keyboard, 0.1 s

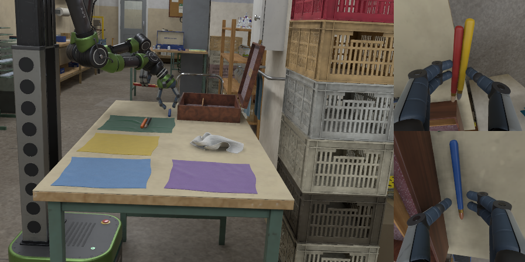R -118 397 2062, 14 99 0, -99 14 -4, 28, tips 0 -23 145, 12 22 147, -12 22 147. L -263 335 2346, 0 100 0, 27 0 96, 23, tips 0 20 145, 12 -20 146, -12 -20 147. Base. Camera 1286, 1 25 97, 100 -5 0

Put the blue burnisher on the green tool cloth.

R> f3 L> x15
